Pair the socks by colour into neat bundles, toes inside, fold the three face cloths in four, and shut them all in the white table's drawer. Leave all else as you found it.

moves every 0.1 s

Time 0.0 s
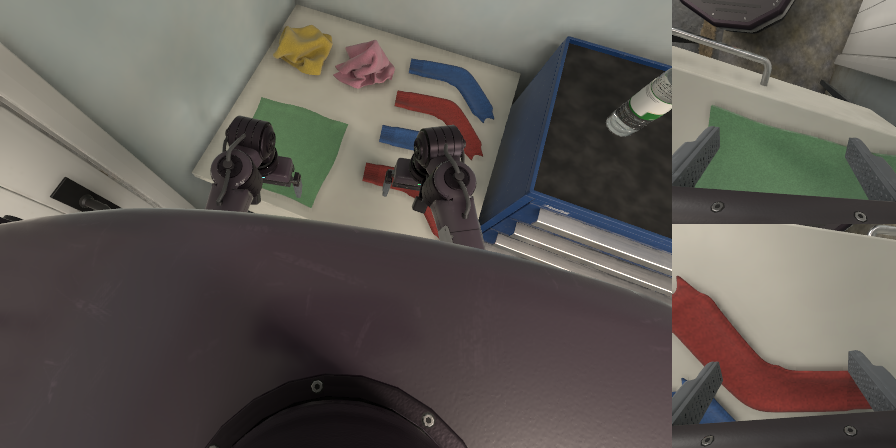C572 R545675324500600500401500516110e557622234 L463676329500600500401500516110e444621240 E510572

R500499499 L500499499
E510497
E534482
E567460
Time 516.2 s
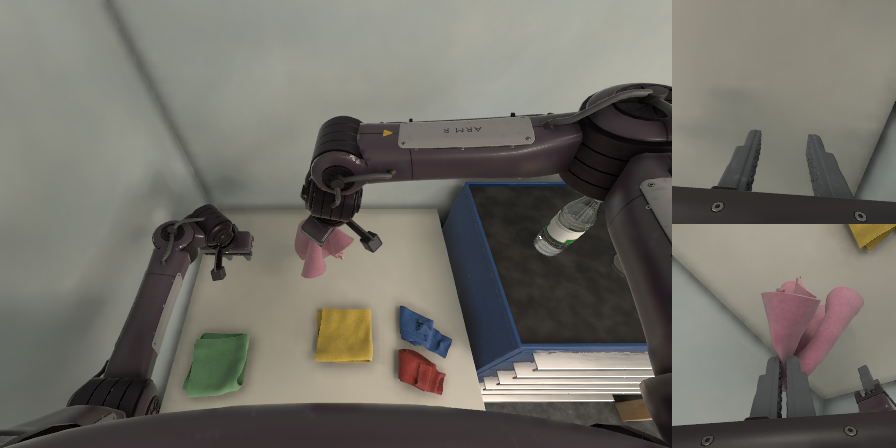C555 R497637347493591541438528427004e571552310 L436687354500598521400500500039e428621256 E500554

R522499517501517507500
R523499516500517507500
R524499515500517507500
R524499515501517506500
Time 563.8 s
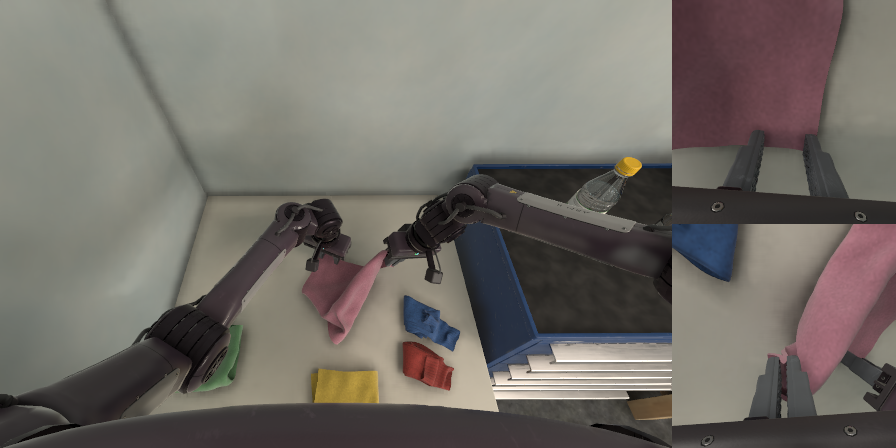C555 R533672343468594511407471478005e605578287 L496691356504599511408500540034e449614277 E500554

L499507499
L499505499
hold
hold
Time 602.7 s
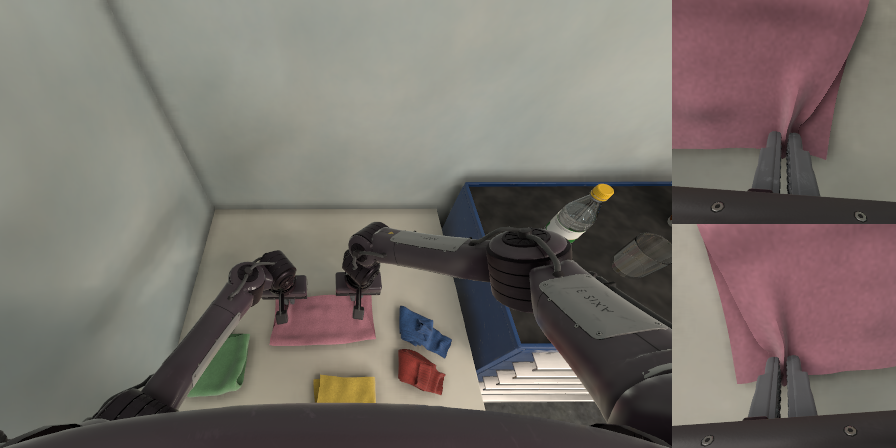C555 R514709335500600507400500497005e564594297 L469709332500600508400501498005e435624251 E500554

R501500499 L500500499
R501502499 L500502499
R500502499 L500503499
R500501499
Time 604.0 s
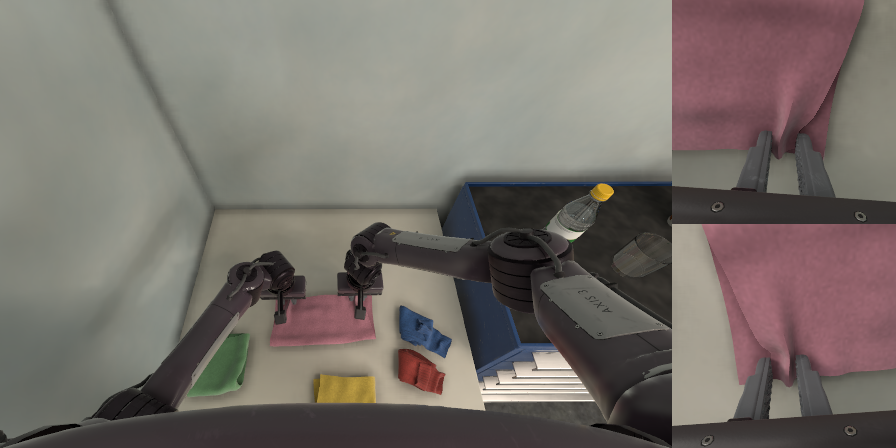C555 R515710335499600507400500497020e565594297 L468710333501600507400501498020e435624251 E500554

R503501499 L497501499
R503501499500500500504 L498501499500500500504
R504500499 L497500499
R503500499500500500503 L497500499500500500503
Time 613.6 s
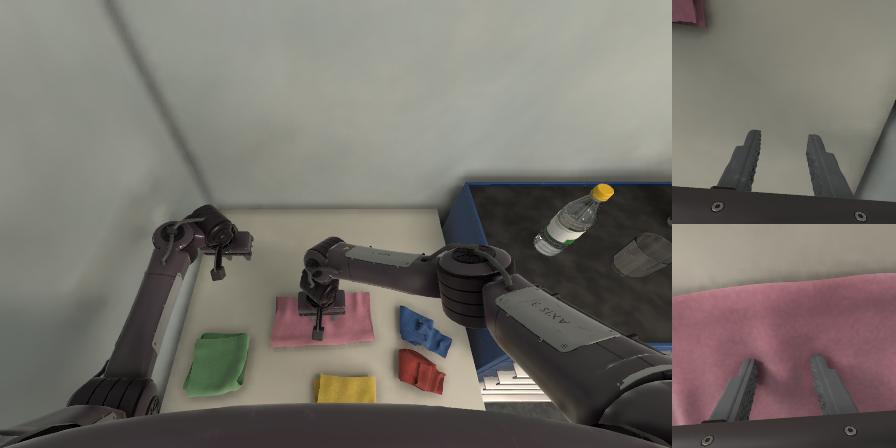C555 R493710321501600501400501495039e548598294 L436687354500598521400500500039e428621257 E500554

hold
hold
hold
R502502498500500500490
R502501498500500500490
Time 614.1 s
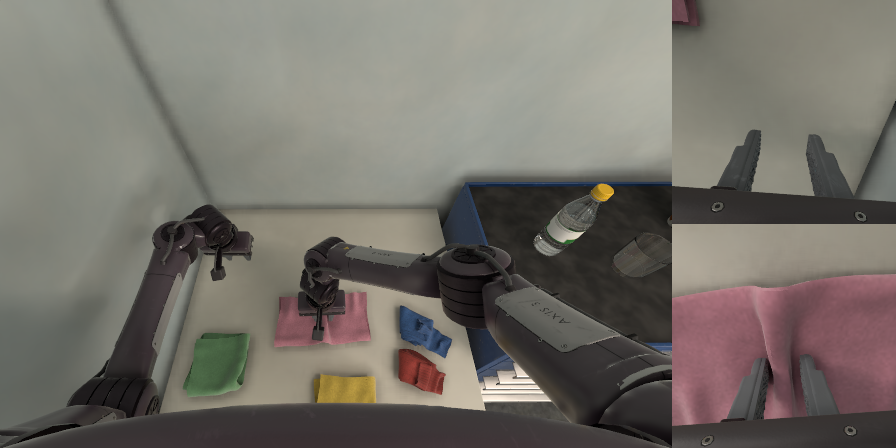C555 R493710321501600501400501495027e548599294 L436687354500598521400500500039e428621257 E500554

hold
hold
R502502499500500500490
R502502499500500500490
R502501498
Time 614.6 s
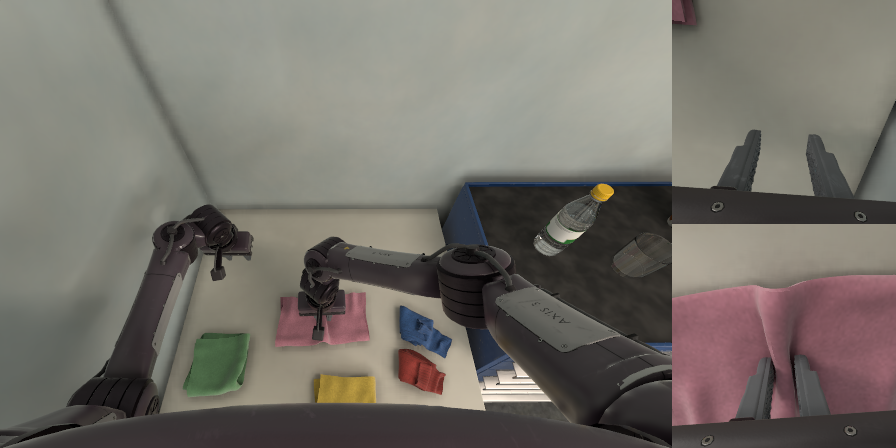C555 R493710321501600501400501494018e548598294 L436687354500598521400500500039e428621257 E500554

hold
R502502499500501500491
hold
R502501498500500500500
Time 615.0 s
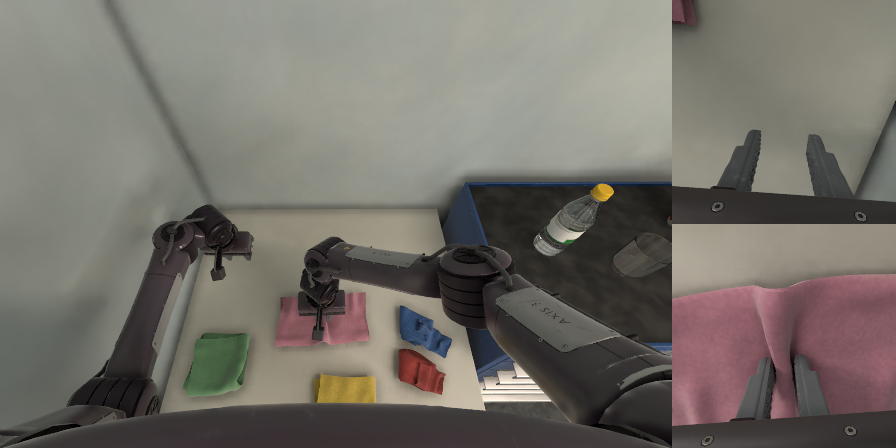C555 R493710321501600501400501495018e548599294 L436687354500598521400500500039e428621257 E500554

hold
hold
R502502499
R502502499500500500494
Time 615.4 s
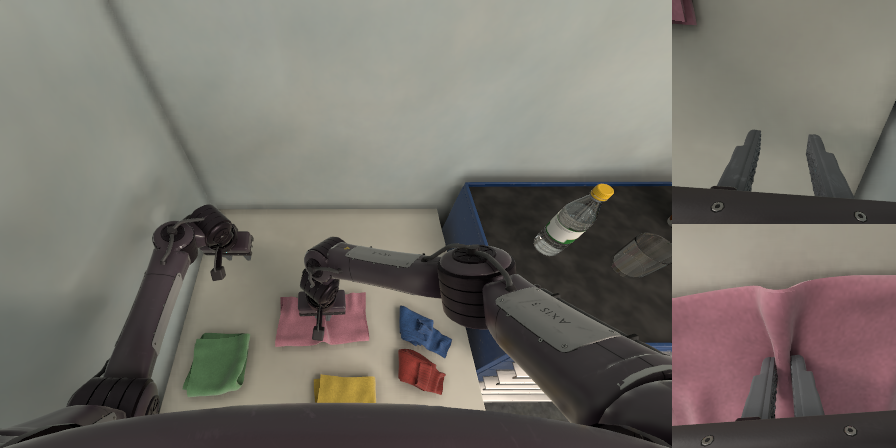C555 R493710321501600501400501495011e548599294 L436687354500598521400500500039e428621257 E500554

R502501499500500500494
R502502499500500500495
R502502499500501500495
R502501498500501500495
hold
R502502499
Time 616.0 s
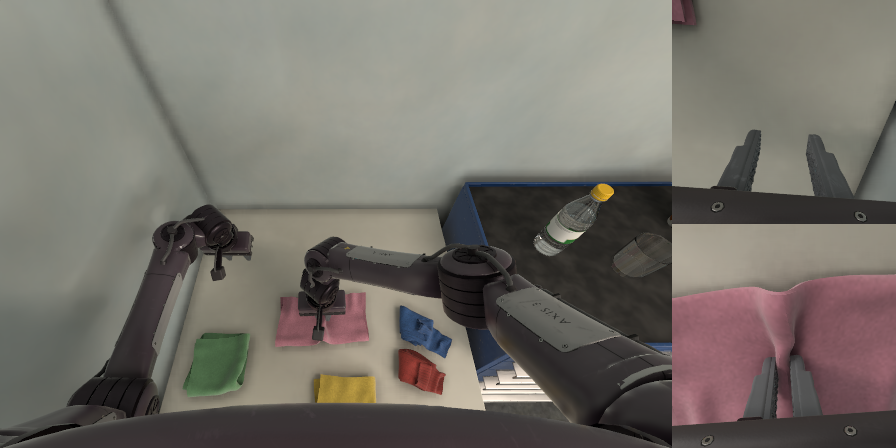C555 R493710321501600500400501495010e548599294 L436687354500598521400500500039e428621257 E500554

hold
R502502498500500500500
hold
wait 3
R502496498
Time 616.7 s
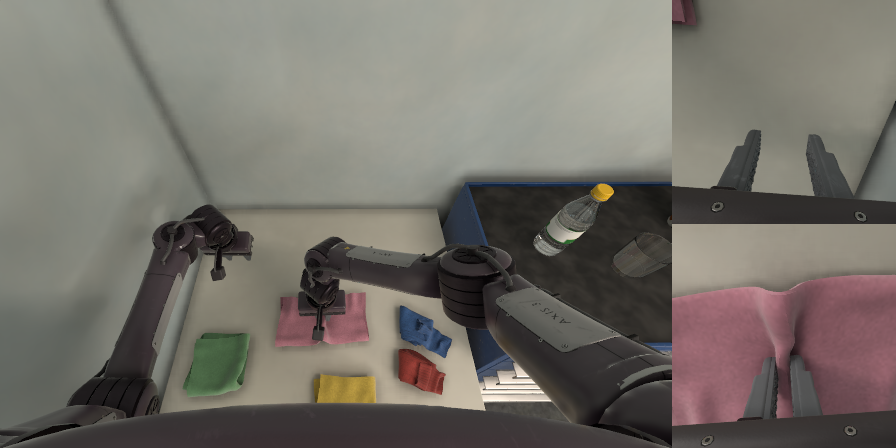C555 R493710321501600500400501495010e548599294 L436687354500598521400500500039e428621257 E500554

R501491498
R501489499
R500487499
R499486498
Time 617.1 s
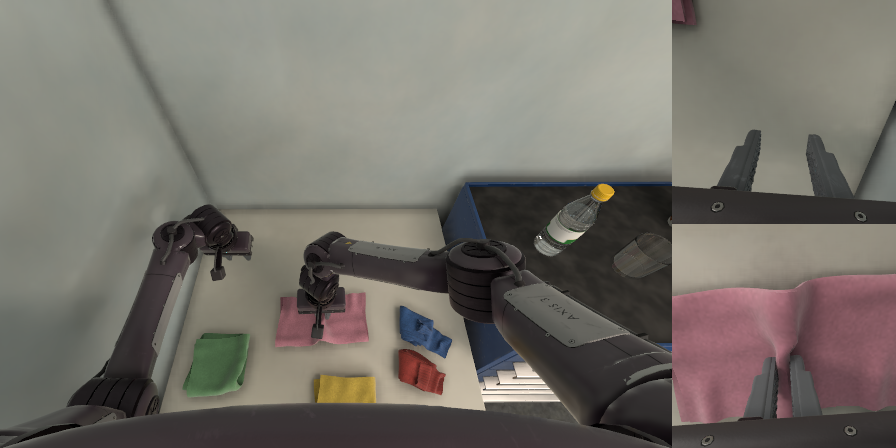C555 R492705321501600500400501495010e551597295 L436687354500598521400500500039e428621256 E500554

R500488497
R501492499
hold
hold
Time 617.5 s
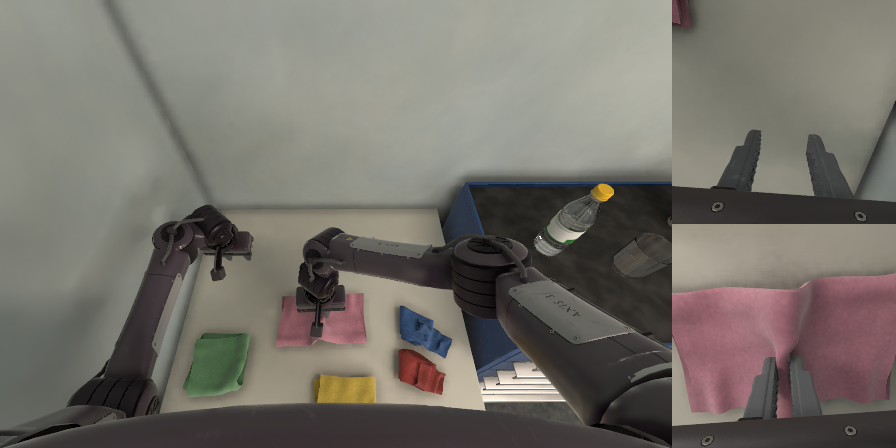C555 R492703321501600500400501495010e552596296 L436687354500598521400500500039e428621256 E500554

R501500498500500501500
hold
R501499499
hold
hold
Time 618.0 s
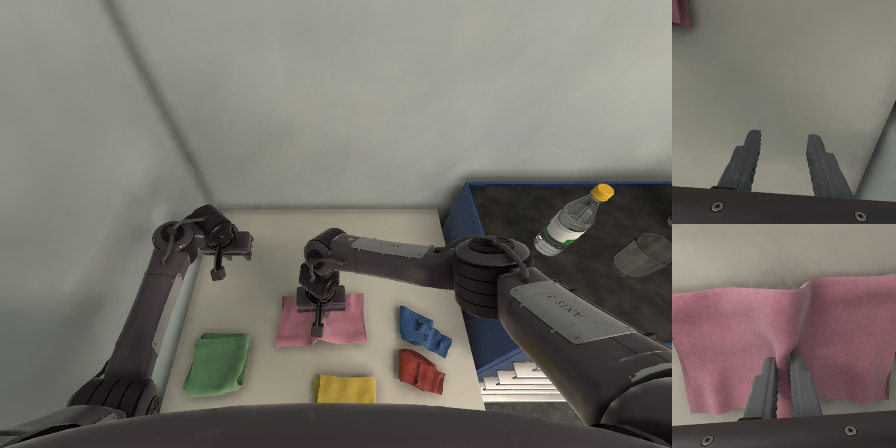C555 R492703321500600500400500495010e553596296 L436687354500598521400500500039e428621256 E500554

hold
R497489497500500501500
R494478496500501502500
R493475496500501502500
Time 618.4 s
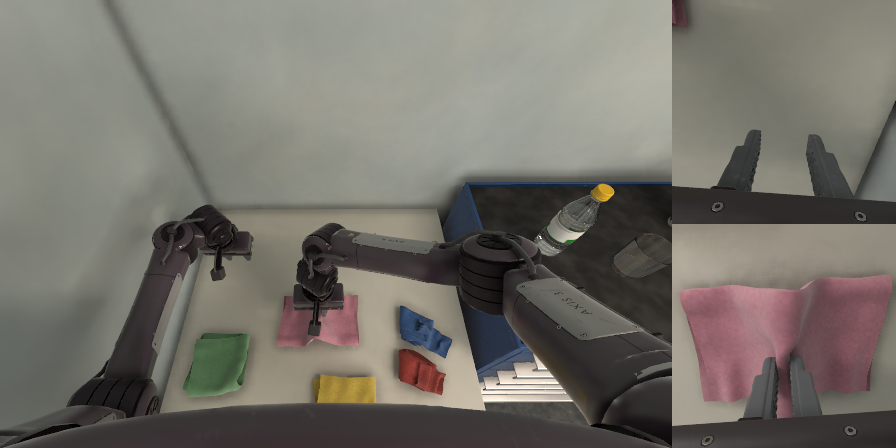C555 R490697320498600500400498496010e555595297 L436687354500598521400500500039e428621256 E500554

R491477495499501502500
R490478495500501502500e499492506
R489478495500501502500
R487478495500500503500
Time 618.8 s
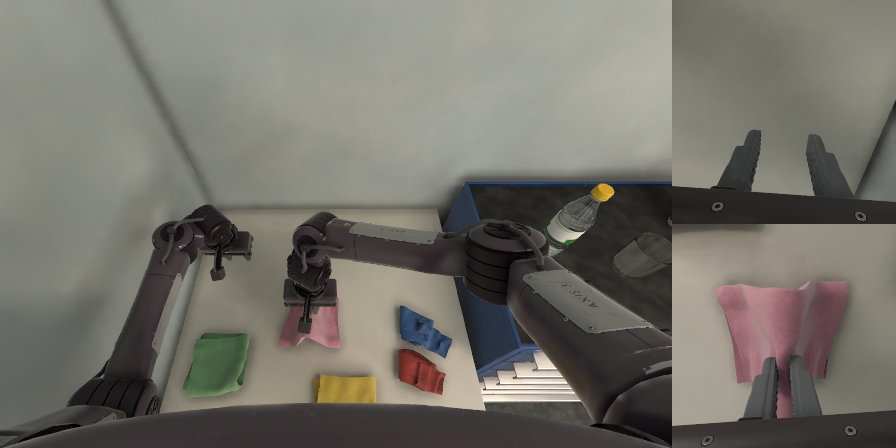C555 R485687318495600500400495497010e556592299 L436687354500598521400500500039e428621256 E500554

R484478494500500504500
R482479493500501505500
R480479493500501505500
R481481493500501505500 L501499499
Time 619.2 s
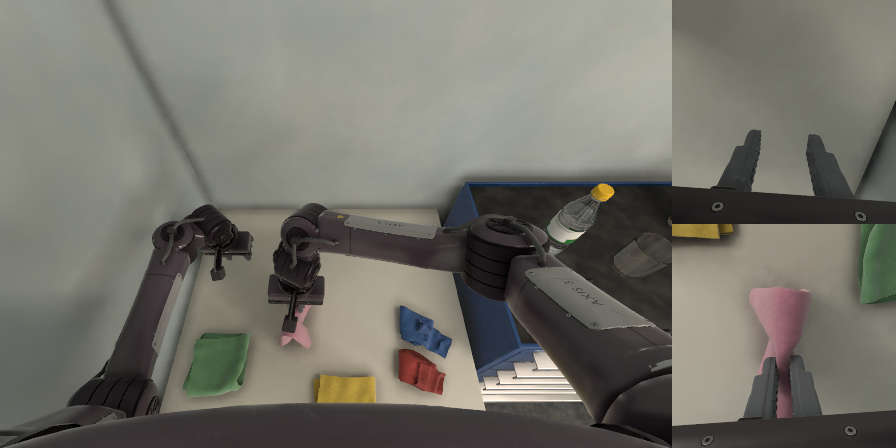C555 R477678315488599500401488498010e555591300 L436687354500598521400500500039e428621256 E500554

R482485493500501505500
R484490494500500508500
R487495494500500510500
R490498494500500512500
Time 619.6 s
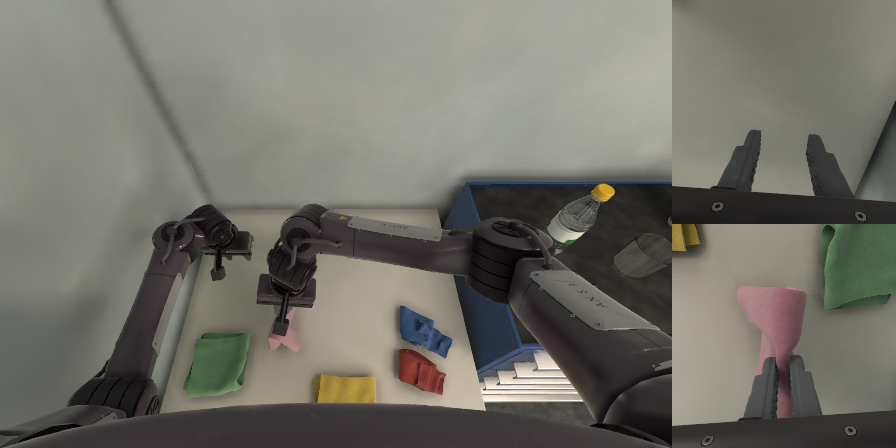C555 R470675313476597500403476498010e557592299 L436687354500598521400500500039e429621256 E500554

R492498495500500513500
R496498497500500509500
Re505499500
hold
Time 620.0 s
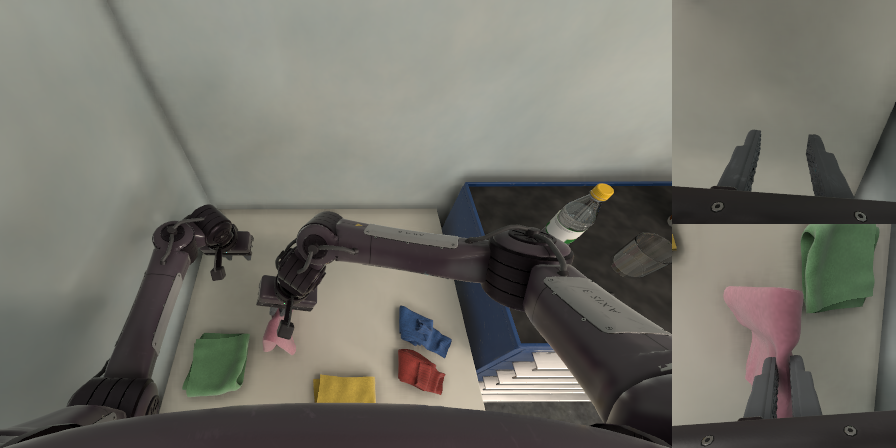C555 R467674312466594500406466498010e563594298 L436687354500598521400500500039e428621257 E500554

hold
hold
hold
hold
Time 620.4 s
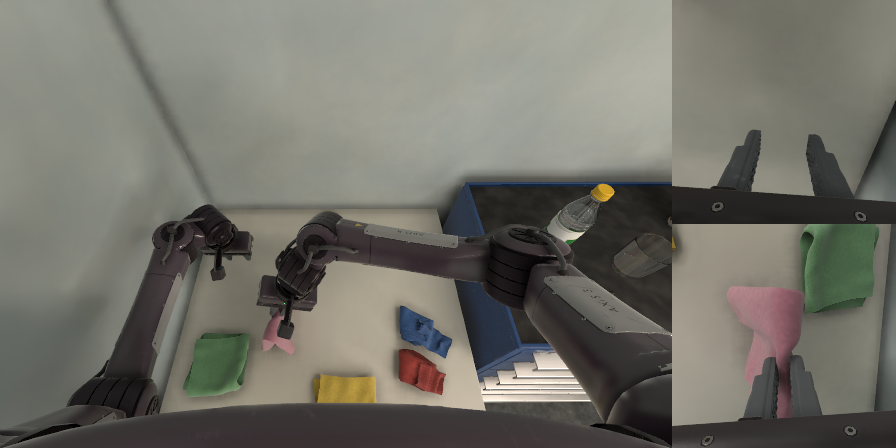C555 R468674312466594500406466498010e563594298 L436687354500598521400500500039e428621256 E500554

hold
hold
R502499499
hold
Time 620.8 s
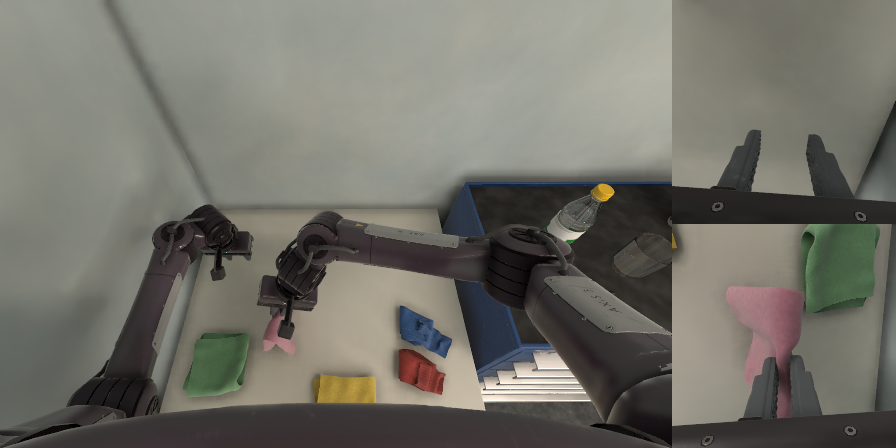C555 R468674312466594500406466498010e563594298 L436687354500598521400500500039e428621256 E500554

hold
hold
hold
hold
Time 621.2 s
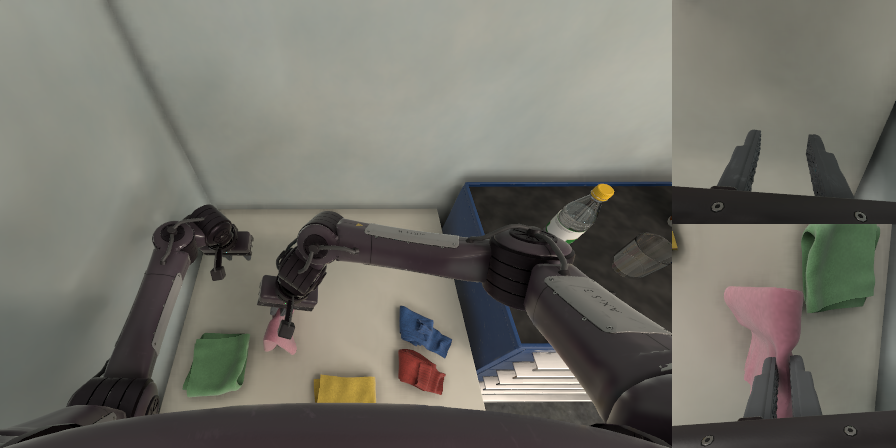C555 R468674312466594500406466498010e563594298 L436687354500598521400500500039e428621256 E500554

R515508499500500506500
R530517498500500512500
R537520498500500514500
R538520499501501512500e544504480
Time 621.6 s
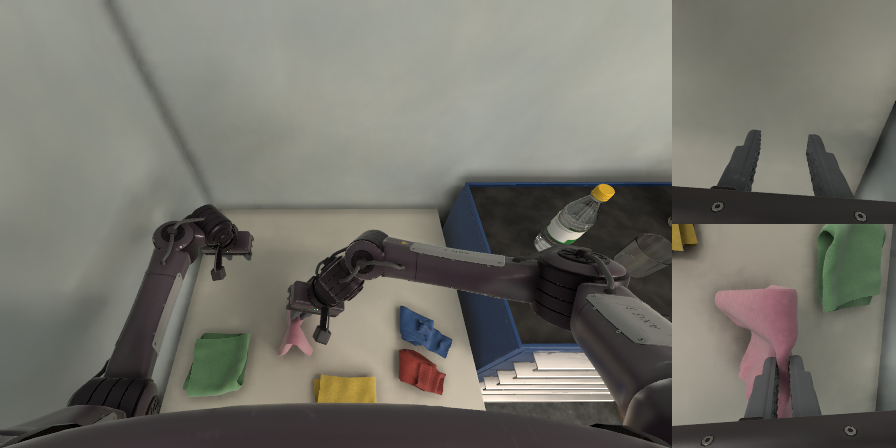C555 R480681312452588500412452498009e579597291 L436687354500598521400500500039e428621256 E500554

R537520499501501509500
R535521498500500507500
R534521498500500505500
R533520499500500503500
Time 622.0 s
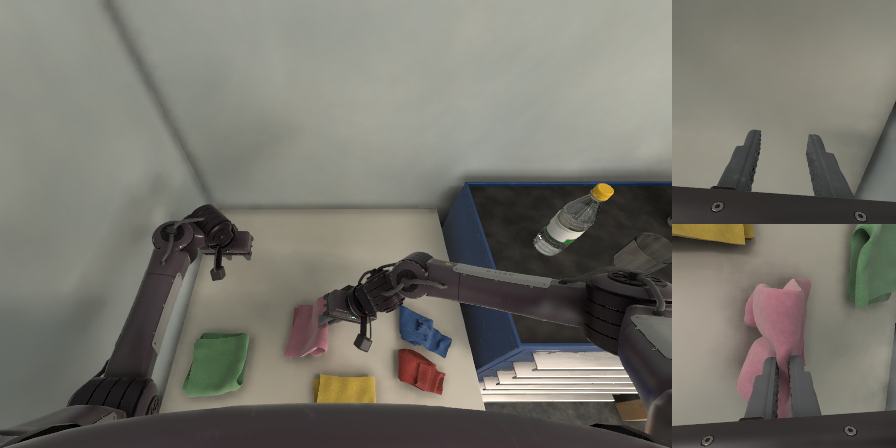C555 R495691312444583500417444499009e593597283 L436687354500598521400500500039e428621257 E500554

R533520499500500500500
R532520499500500498500e508497496
R529519499500500497500
R526517500500500496500
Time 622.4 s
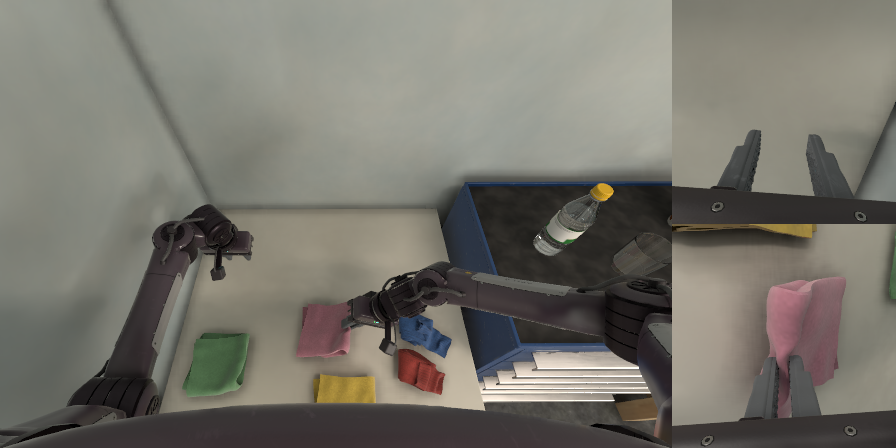C555 R508699312446584500416446499009e598597280 L436687354500598521400500500039e428621257 E500554

R523516498500500494500
R521515499500500493500
R519514499500500492500
R516512499500500492500
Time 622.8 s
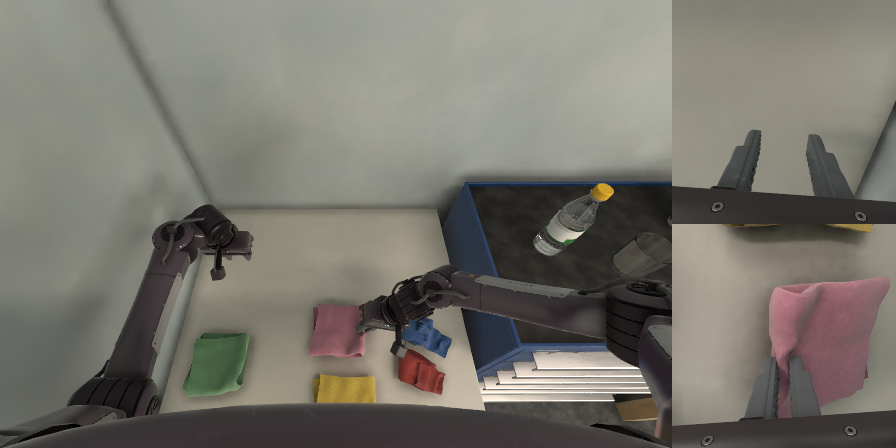C555 R518706312455589500411455498009e598597280 L436687354500598521400500500039e428621257 E500554

R509506499
R503502499
hold
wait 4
R499500499
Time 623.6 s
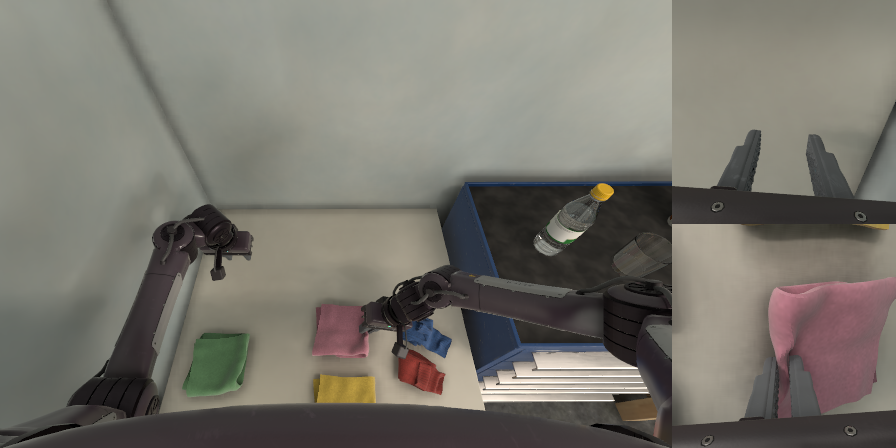C555 R519707312457590500410457498009e598597280 L436687354500598521400500500039e428621257 E500554

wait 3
R500500499500500500516
hold
R501499499
hold
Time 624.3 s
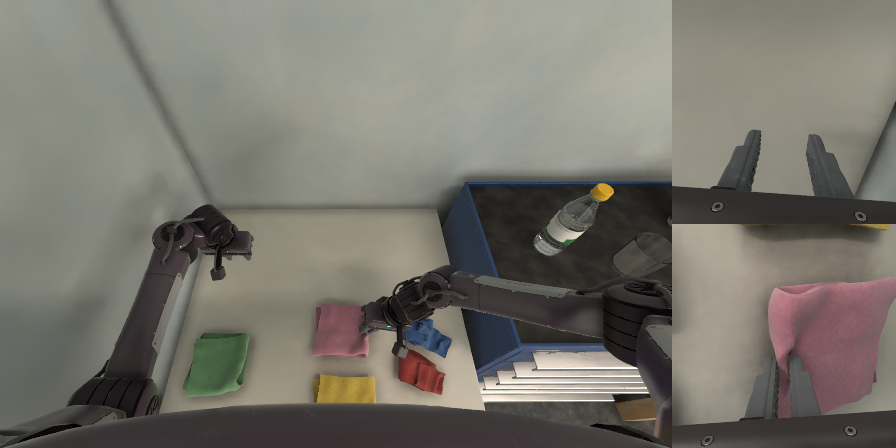C555 R519707312457590500410457498018e598597280 L436687354500598521400500500039e428621257 E500554

R500500499
hold
hold
R500499499
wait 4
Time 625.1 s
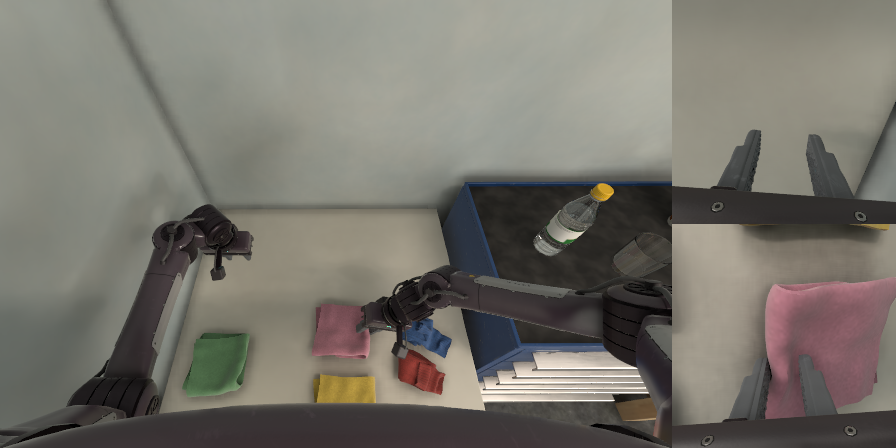C555 R519707312457590500410457498025e598597280 L436687354500598521400500500039e428621257 E500554

R506497499
R512495499
R512492499500500499500
R508489499500500498500
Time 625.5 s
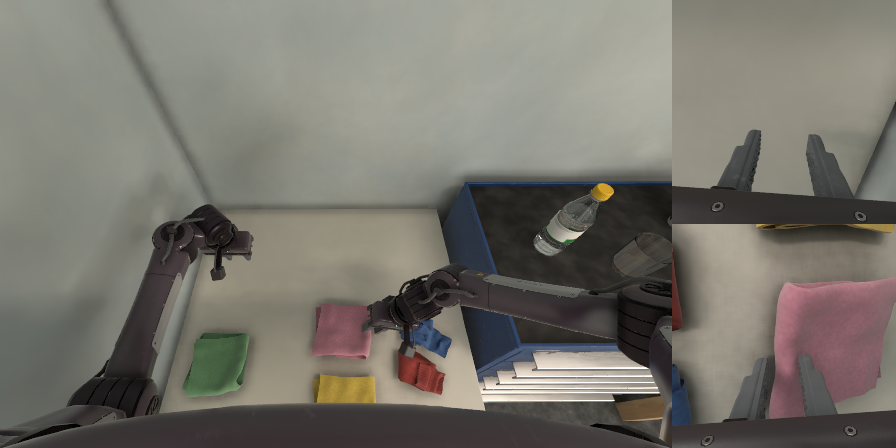C555 R523705312458591500409458499025e600596279 L436687354500598521400500500039e428621257 E500554

R506483498501500494500e505489505
R504478496501500491508e504487508
R502481494503501491500
R499488491505502491522
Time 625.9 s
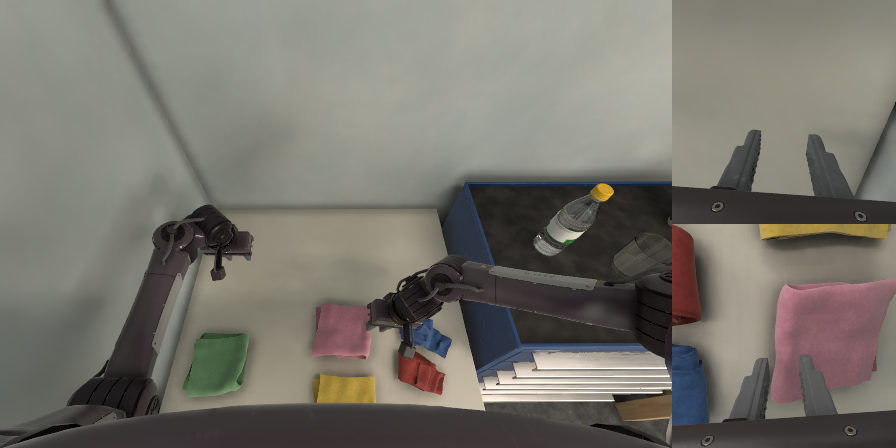C555 R525697310470595503405470498025e603591280 L436687354500598521400500500039e428621257 E500554

R492493487508502491500
R485496482511502491529
R479497477512502491500
R476497474512502491515
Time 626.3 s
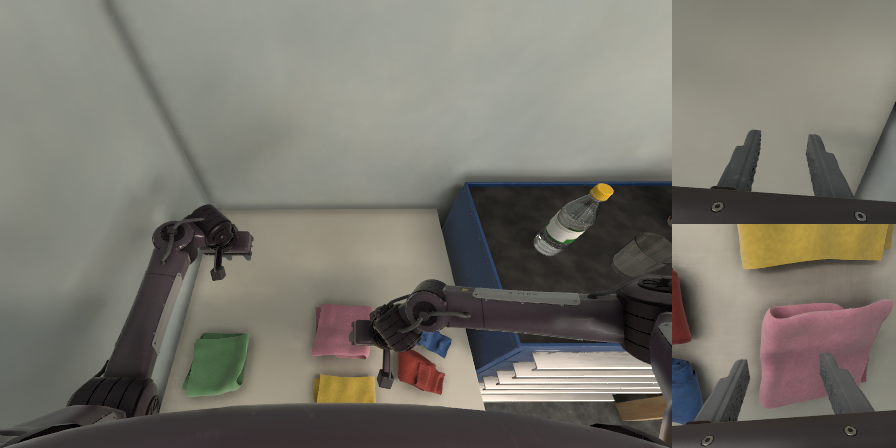C555 R517696302483597520401483498068e600594280 L436687354500598521400500500039e428621257 E500554

R476497474512503491500e476518504
R478498476512503492512e473517505
R480499480512502494500e473514506
R482501481513501495512e471509509
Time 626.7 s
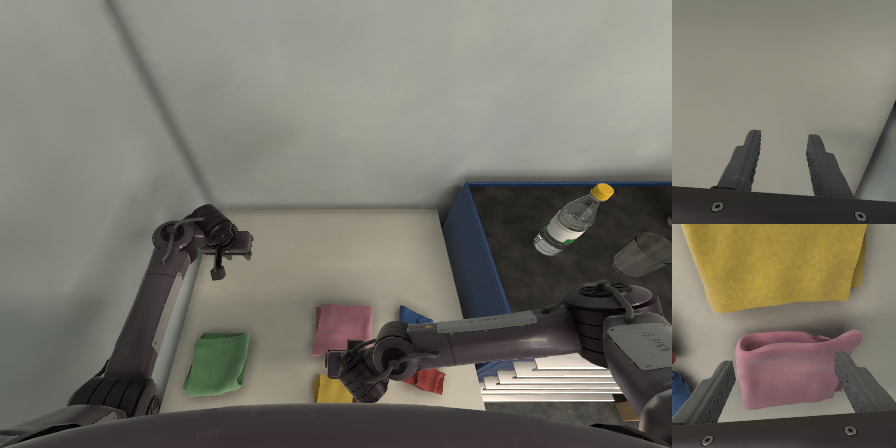C555 R508695293495593538400494499093e590601282 L436687355500598521400500500039e428621257 E500554

R484505482513501496500e466506513
R485508483513501497512
R486509484513501498500
R487509486512501498500
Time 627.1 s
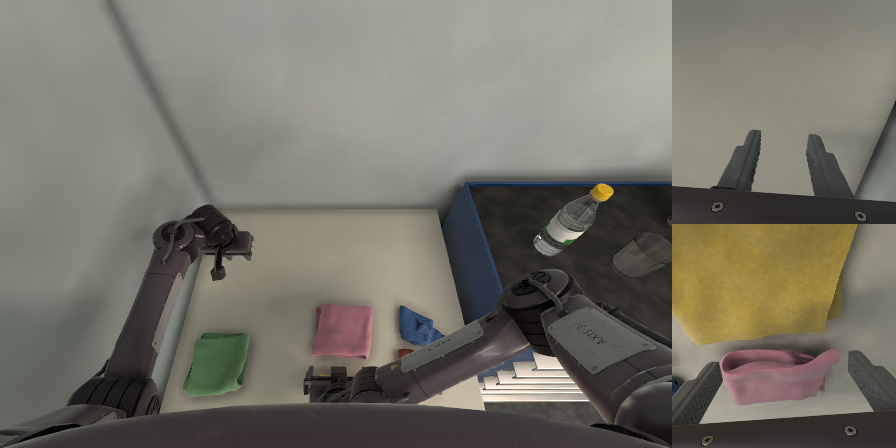C555 R501699286499583555400499500110e573604287 L436687355500598521400500500039e428621257 E500554

R492506492508500498500
R498502496
hold
hold
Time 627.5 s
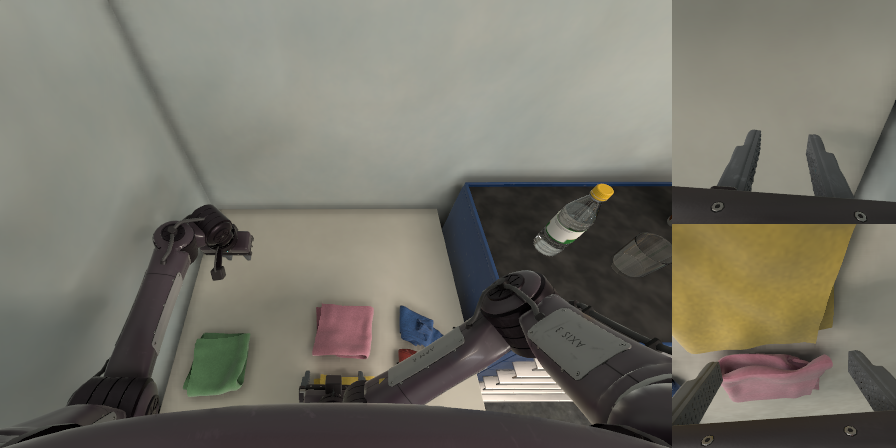C555 R500700284500581559400500500110e566606287 L436687355500598521400500500039e428621257 E500554

hold
hold
B497500500
B489499500
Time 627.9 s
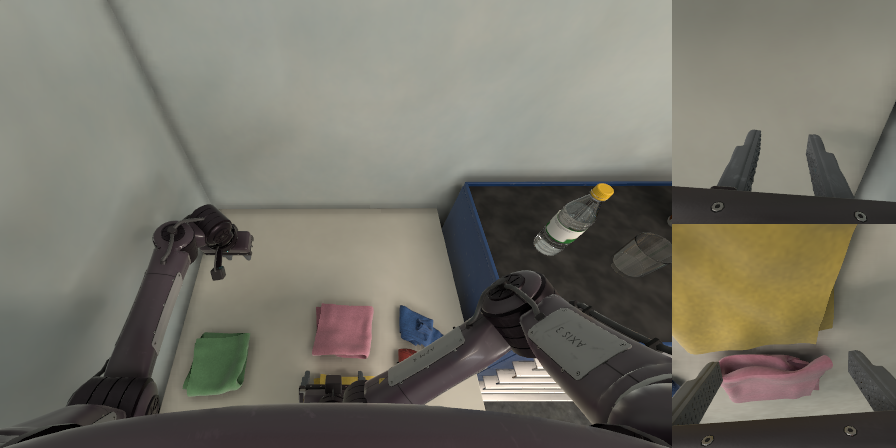C555 R500700284500581559400500500110e566606287 L436687354500598521400500500039e428621257 E500554

B477497500
B465495500
B454493500
R501498496 B446493500
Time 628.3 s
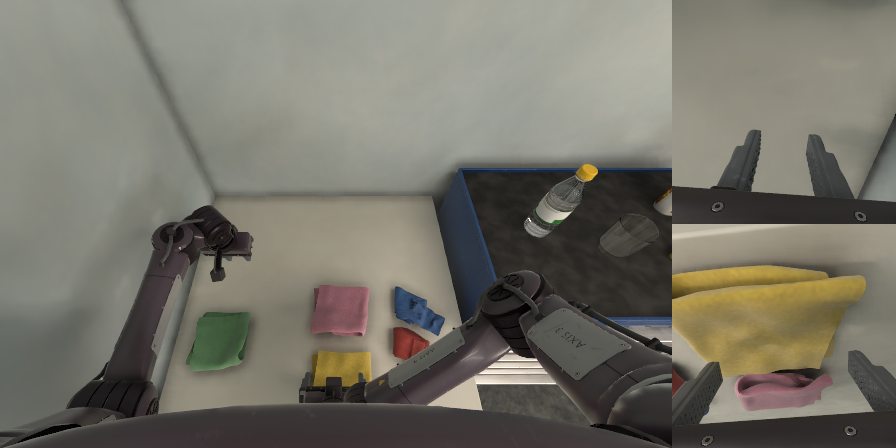C555 R500700283500581559400500500110e566606289 L436687353500598521400500500039e428622258 E500554

B441492500
B439492500
B438492500
B440492500
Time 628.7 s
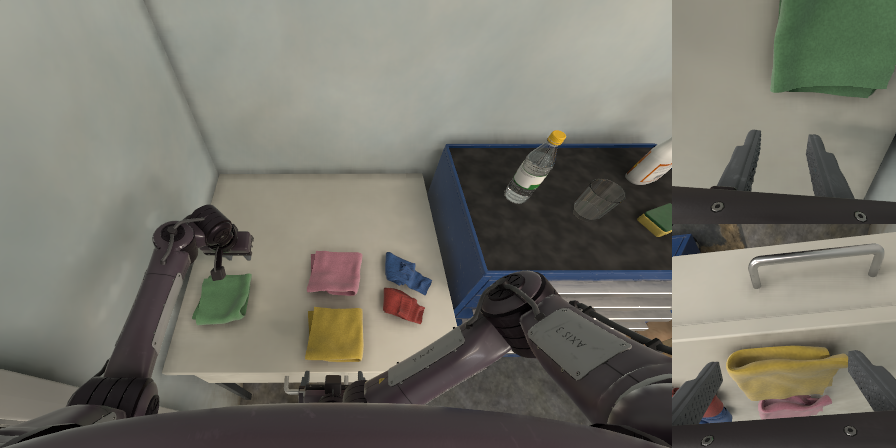C555 R500700284500581559400500500110e566606291 L436687355500598521400500500039e428621260 E500554

B445492500
B452493500
B461495500
B471496500
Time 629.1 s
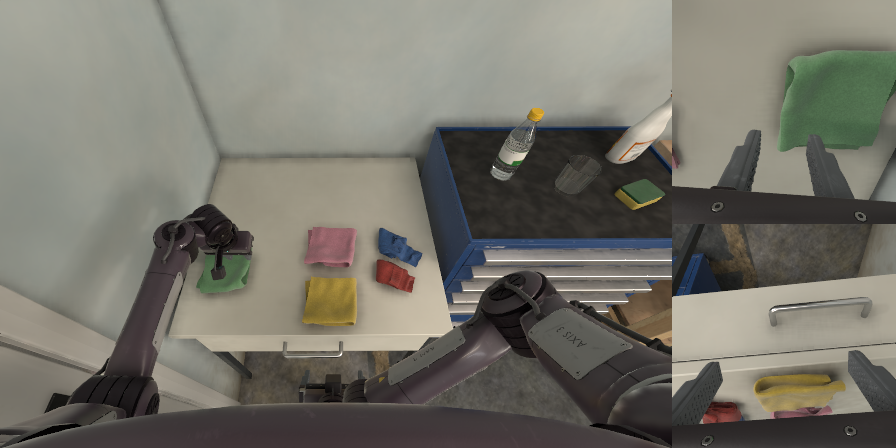C555 R500700286500581559400500500110e566606291 L436687356500598521400500500039e428621261 E500554

B483498500
hold
hold
hold
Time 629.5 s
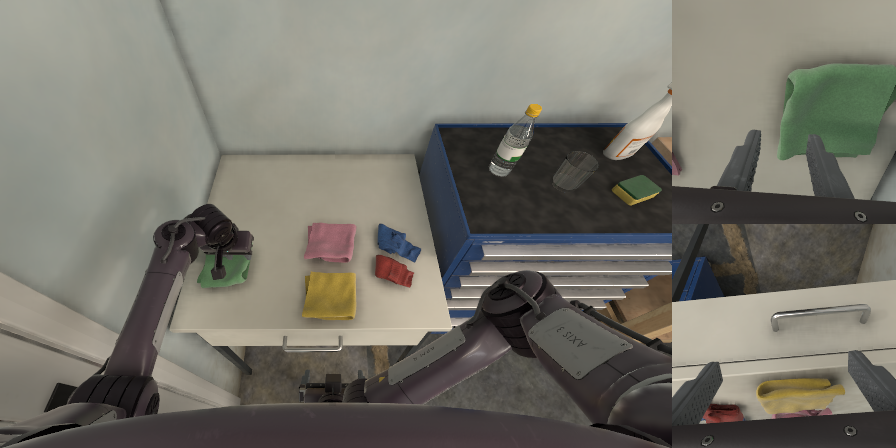C555 R500700285500581559400500500110e566606287 L436687355500598521400500500039e428621257 E500554

hold
hold
hold
hold
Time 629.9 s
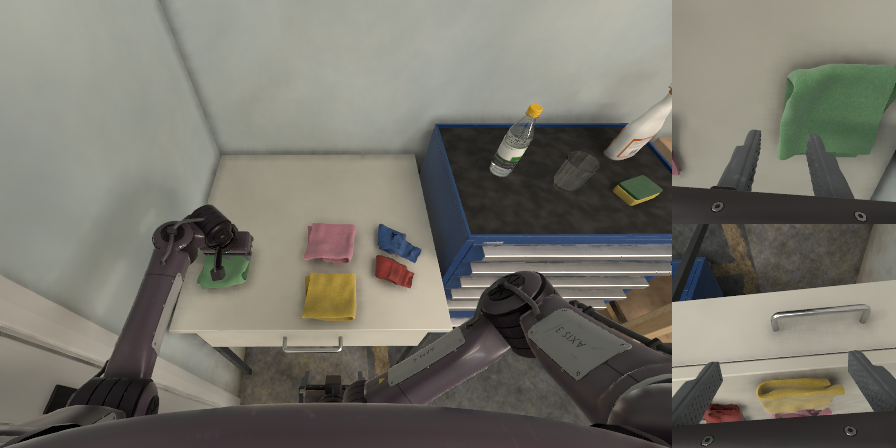C555 R500700284500581559400500500110e566606288 L436687355500598521400500500039e428621257 E500554

hold
hold
hold
R498499501500494496493 L500495499500500500503
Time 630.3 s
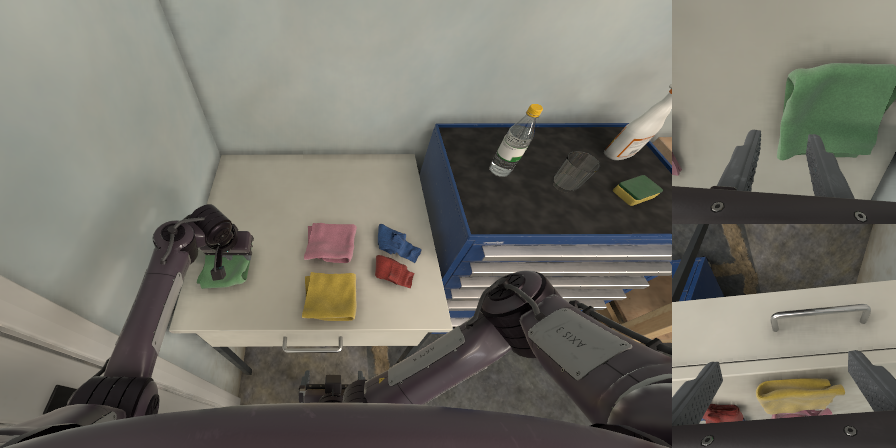C555 R500700284500581559400501499110e566606287 L436687355500598521400500500039e428621257 E500554

R496498503501489491487 L499491499500500500505
R495498504501487489500 L499490499
R495499504501487489480 L498490499500500500507
R495499505501487490500 L499490500
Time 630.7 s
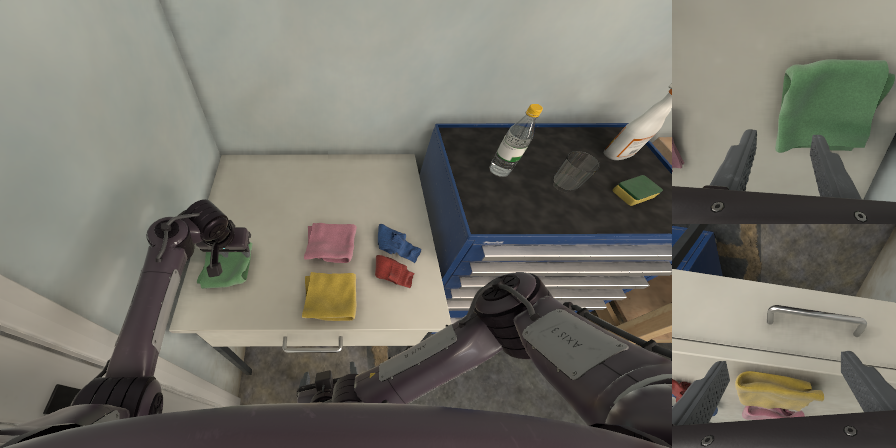C555 R497700287502580560404518479091e564606287 L435683355500598521400500500046e430622257 E500554

R496498505501487490486 L499490500
R496498505501487489500 L499490500
R495499505501487489493 L499490500500500500504
R495499505501487490500 L499490500
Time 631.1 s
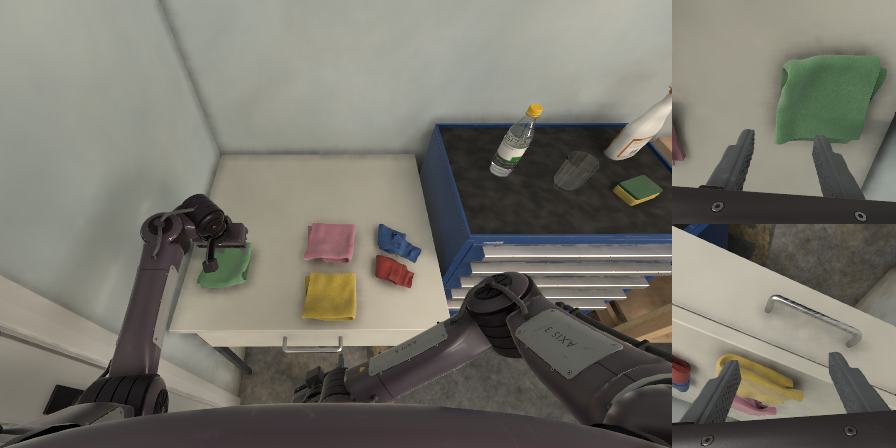C555 R495699289502579562414533461076e561606287 L434679355500598521400500500050e431622258 E500554

R495498505501487490494 L499489500
R495498505501487489500 L499490499
R496498504501487489493 L499490499500500500505
R496499504501487490500 L499490500
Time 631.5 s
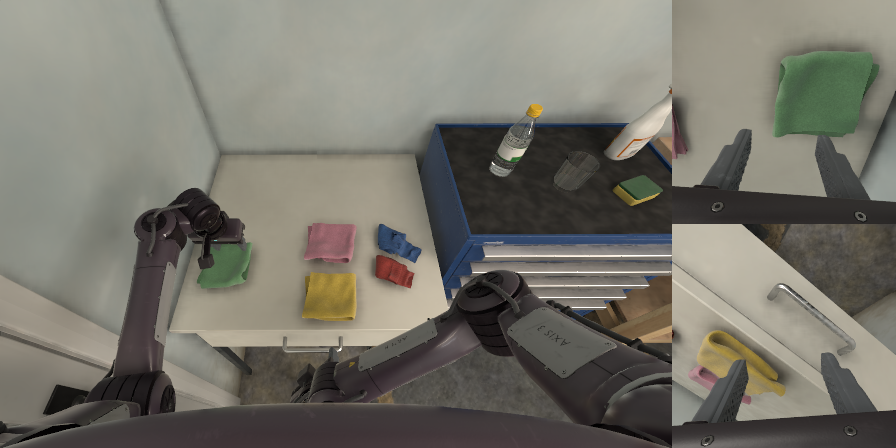C555 R493698292502577563430547445063e558606288 L433675355500598521400500500055e433622258 E500554

R495499505501487490493 L499490500
R495498505501487489500 L499490500
R495498505501487489494 L500490500500500500504
R496499505501487490500 L499490499
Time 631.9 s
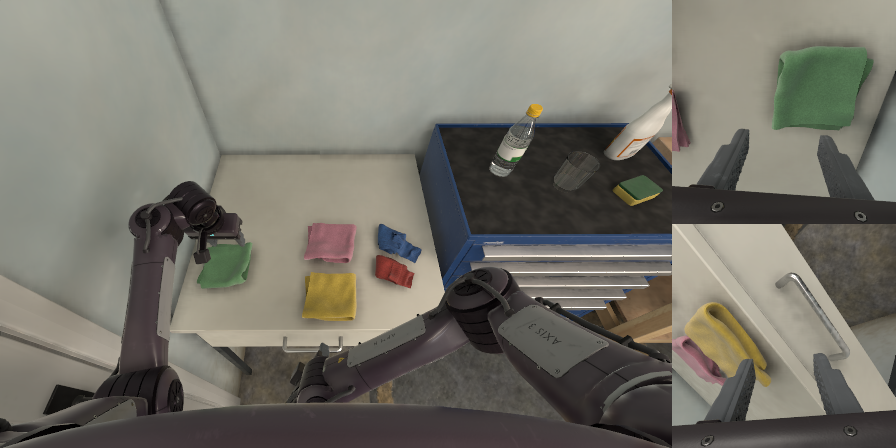C555 R490698294502576565451557434050e554605288 L432671356500598521400500500059e436622260 E500554

R496498504501487490493 L499490499
R495498504501487489500e487495503 L499490500
R495499505500487489493e486495503 L499490500500500501504
R495498505500487490500 L499490500
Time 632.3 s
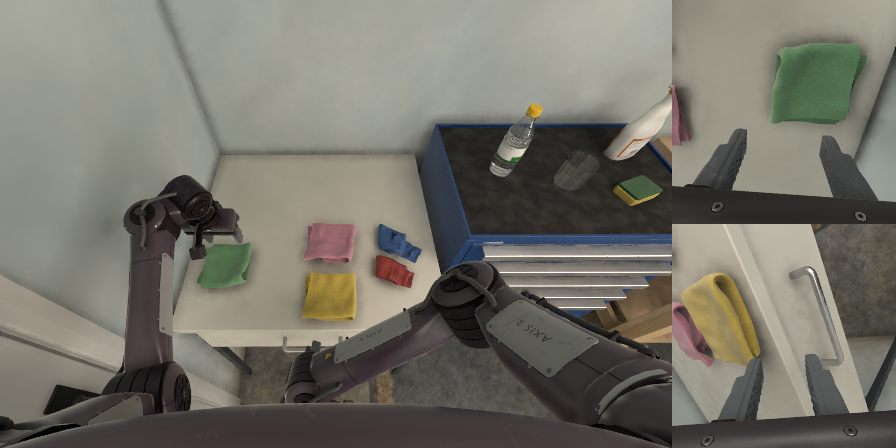C555 R488698297501575566476564427036e548603290 L431667356500598521400500500063e438622261 E500554

R495498505501487490494 L499490499500500500500
R495498504501487489500 L500489500
R496498504501488490500 L500491499
R498499502501493494500 L500494499
